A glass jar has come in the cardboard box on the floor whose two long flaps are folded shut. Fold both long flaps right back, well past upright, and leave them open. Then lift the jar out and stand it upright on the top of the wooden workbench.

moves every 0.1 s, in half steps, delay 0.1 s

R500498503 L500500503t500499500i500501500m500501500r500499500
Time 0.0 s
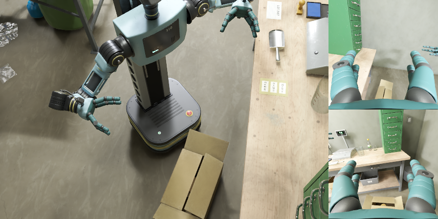C561 R424798416595511472471511405111t519434631i519566631m481566631r481434631e374857471 L552776495483507402402486516112t519566631i519434631m481434631r481566631e573830597

L507510500502500499500t500488500i500512500m500512500r500488500
L519528496505502494500
L537552490509502488500t500489500i500511500m500511500r500489500
L555576484514504482500t500489500i500511500m500511500r500489500
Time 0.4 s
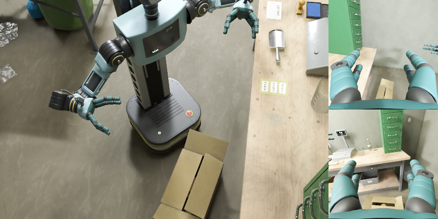C561 R424798416595511472471511405111t519434631i519566631m481566631r481434631e374857471 L554780494482510402402488516093t519554631i519445631m481445631r481555631e572832597

L562594476519504478500t500489500i500511500m500511500r500489500
L563604470520504477500t500489500i500511500m500511500r500489500
L552610466522506476500t500489500i500511500m500511500r500489500
L543614460524506475500t500496500i500511500m500511500r500489500
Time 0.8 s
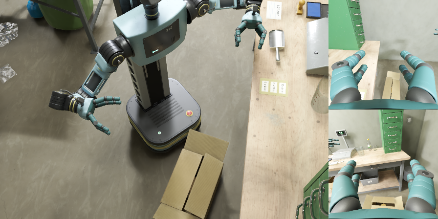C561 R424798416595511472471511405111t519434631i519566631m481566631r481434631e374857471 L565797489482523404402499519069t519541631i519457631m481457631r481543631e570837596

L528616454524508472500t500496500i500504500m500504500r500496500
L513616448524510472500t500496500i500504500m500504500r500496500e516452505
R498500501 L496612441525512474500i500505499m500505499r500495499e526432498
L483610440525512474500t500489498i500517497m500517497r500483497e530436480
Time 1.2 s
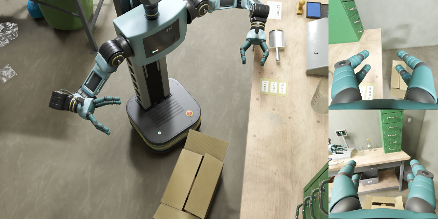C561 R424798416595511472471511405111t519434631i519566631m481566631r481434631e374857471 L568818480480539410404512526057t519536631i519463631m481463631r481537631e572832597

L472604439524510475500t500496499i500506499m500506499r500494499e527482450
L458600437522512476500t500501500i500498500m500498500r500502500
L441592432522512479500t500505501
L430586430520514480500i500494501m500494501r500506501
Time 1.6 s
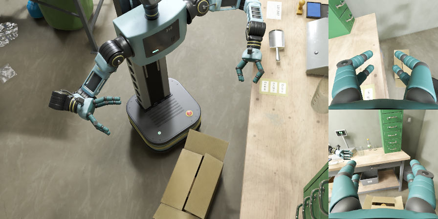C561 R424798416595511472471511405111t519434631i519566631m481566631r481434631e374857471 L562836469481553418409521535050t519534631i519467631m481467631r481533631e576833586

L422580429520514480500
L416574431518514481500
L410568430517514482500
L407564432515512484500
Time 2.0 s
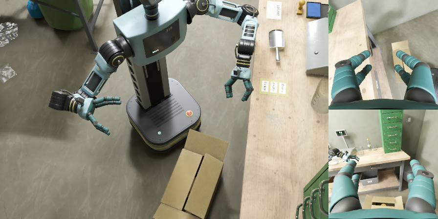C561 R424798416595511472471511405111t519434631i519566631m481566631r481434631e374857471 L549850457481565426415526545054t519535631i519465631m481465631r481535631e575842567

L402560433515512486500
L399556436515512486500
L396552435513512488500
L395550436513512488500
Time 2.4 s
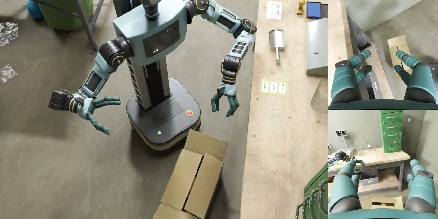C561 R424798416595511472471511405111t519434631i519566631m481566631r481434631e374857471 L532861445481573434421528554054t519535631i519465631m481465631r481535631e569847549

L396546438513512490500e442512399
L398542441511512492500e436508405
L413534450510510493500
L431524462505506494500
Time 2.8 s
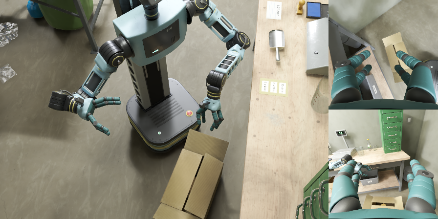C561 R424798416595511472471511405111t519434631i519566631m481566631r481434631e374857471 L515869435481579441427528562054t519535631i519465631m481465631r481535631e559848532

L456514475502504496500
L479504488
L493500498500500500500
hold
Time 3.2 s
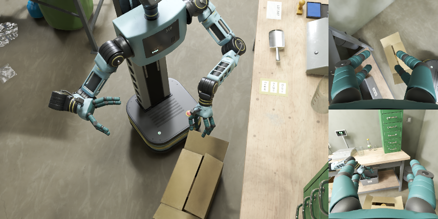C561 R424798416595511472471511405111t519434631i519566631m481566631r481434631e374857471 L510871431481580443428529564054t519535631i519465631m481465631r481535631e556848528

L500498503
hold
hold
hold
L501496504
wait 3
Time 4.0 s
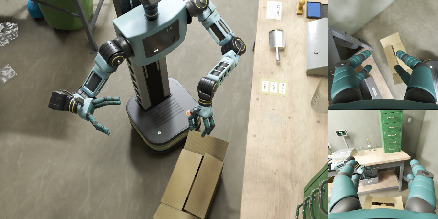C561 R424798416595511472471511405111t519434631i519566631m481566631r481434631e374857471 L510871432481580443428529563054t519535631i519465631m481465631r481535631e556848528

hold
R501502504 L501502504
R501508504e500510500 L501508504e497512500
R501520504e500522500 L500520503e499524498
R500532503e499534498 L501532502e499536498
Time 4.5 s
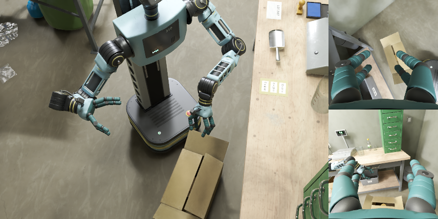C561 R424800416595511472471511405111t519434631i519566631m481566631r481434631e374858471 L510873432481580443428528563054t519535631i519465631m481465631r481535631e555850528

R500542503e499544498 L501544502e499544498
R500554503e501552502 L501554502e500552500
R501564504e505562506 L501564502e498558501
R502560503e504560505 L501562502e498556501
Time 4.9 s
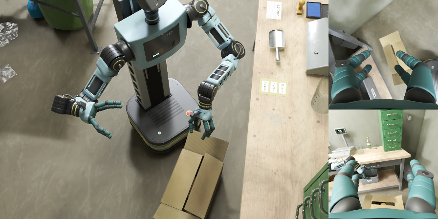C561 R424809416595511472471511405111t519434631i519566631m481566631r481434631e375867472 L510882432481580443428528563054t519535631i519465631m481465631r481535631e555858528

R501554502e501554502 L500556503e498554501
R501550502e500550500 L500550503e500550500
R500548503e499550498 L500548503e500550500
R501550504e500552500 L501548502e499552498
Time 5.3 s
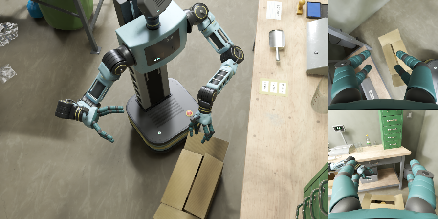C561 R424818416595511472471511405111t519434631i519566631m481566631r481434631e375876472 L510891432481580443428528563054t519535631i519465631m481465631r481535631e555867528

R501552504e500552500 L501550502e499552498
R500550503e500552500 L500550503e499552498
R500548503e499550498 L500548503e500550500
R500548503e499550498 L500550503e500550500
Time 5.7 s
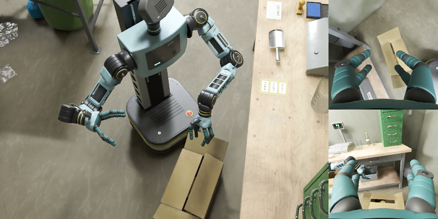C561 R424827416595511472471511405111t519434631i519566631m481566631r481434631e375885472 L510900432481580443428528563054t519535631i519465631m481465631r481535631e555876528

R501548504e499550498 L501548502e500550500
R501550502e500552500 L501550502e500552500
R501550502e500552500 L501550502e500552500
R501552502e500552500 L500552503e500552500
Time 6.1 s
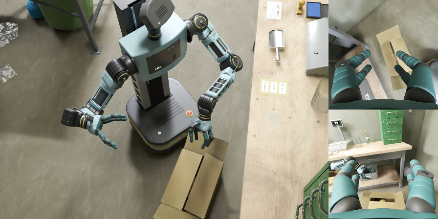C561 R424836416595511472471511405111t519434631i519566631m481566631r481434631e375894472 L510909432481580443428529563054t519535631i519465631m481465631r481535631e555885528

R500550503e500552500 L500550503e500552500
R501548504e499550498 L500548503e499552498
R501550504e500552500 L501550502e499552498
R501548504e499550498 L501550502e499552498
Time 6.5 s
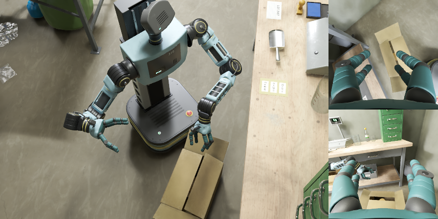C561 R424845416595511472471511405111t519434631i519566631m481566631r481434631e375903472 L510918432481580443428529563054t519535631i519465631m481465631r481535631e555894528

R500550503e499552498 L501550502e500552500
R500546503e498550497 L500548503e499552498
R501542502e496546495 L500542503e500550497
R501532502e495538494 L500532503e500542497
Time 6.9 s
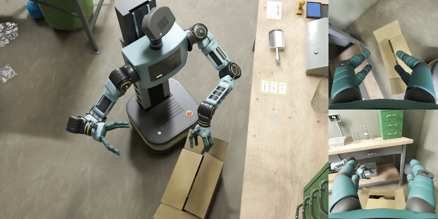C561 R424853416595511472471511405111t519434631i519566631m481566631r481434631e375912472 L510926432481580443428529563054t519535631i519465631m481465631r481535631e555903528

R501520502e496526495 L501520502e500528497
R500510503
hold
hold
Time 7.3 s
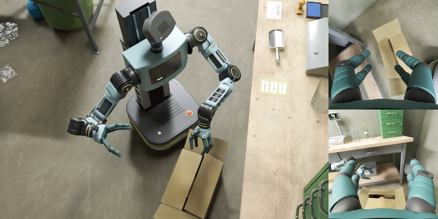C561 R424856416595511472471511405111t519434631i519566631m481566631r481434631e374915471 L510929432481580443428529563054t519535631i519465631m481465631r481535631e555906528

hold
L500502503
R500506503e500508500 L500508503e500508500
R500516503e500518500 L500518503e500518500
R501530502e500532500 L501530502e499530498
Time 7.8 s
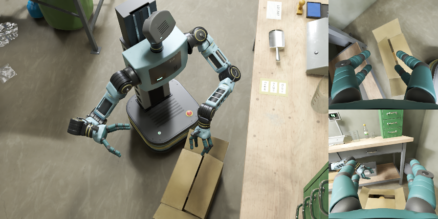C561 R424857416595511472471511405111t519434631i519566631m481566631r481434631e374916471 L510930432481580443428529563054t519535631i519465631m481465631r481535631e555907528

R501540502e500542500 L501542502e499542498
R502552503e501552502 L501552502e500550500
R501562504e504560505 L500562503e498556501
R500562503e504560505 L501562502e498556501
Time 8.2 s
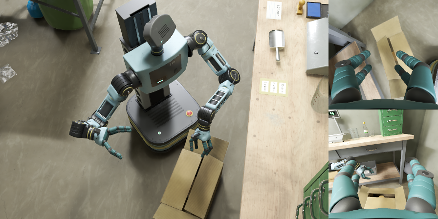C561 R424866416595511472471511405111t519434631i519566631m481566631r481434631e375924471 L510939432482580443428528563054t519535631i519465631m481465631r481535631e556915528

R500556503e502556503 L500558500e498554501
R501552502e500552500 L500552500e499552498
R501552502e500552500 L498550501e499552498
R501552502e500554500 L500552503e500554500
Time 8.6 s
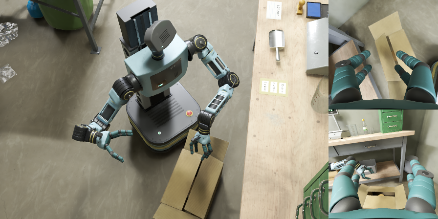C561 R424876416595511472471511405111t519434631i519566631m481566631r481434631e375934472 L510949432481580443428528563054t519535631i519465631m481465631r481535631e555924528

R500552503e500554500 L500552503e500554500
R500550503e500554500 L501552502e500554500
R500552503e500554500 L501552502e500554500
R500552503e500554500 L501552502e499554498
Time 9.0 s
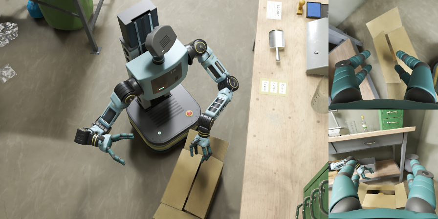C561 R424885416595511472471511405111t519434631i519566631m481566631r481434631e375943472 L510958432481580443428529563054t519535631i519465631m481465631r481535631e555934528

R501552502e500554500 L501550502e499554498
R501550502e500552500 L501550502e499552498
R501550502e500552500 L498552501e500552500
R500550503e500552500 L498552501e500552500
